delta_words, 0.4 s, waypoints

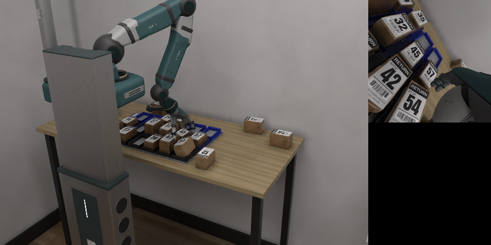R -27 744 1548, 17 95 -28, 59 13 80, 96, tips 15 -15 122, 21 108 123, 4 109 124. Base. Camera 851, -1 40 91, 100 3 0

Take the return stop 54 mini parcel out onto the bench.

R right 3 down 46 away 1 tipaway 0t500500500i500500500m500500500 B500500500
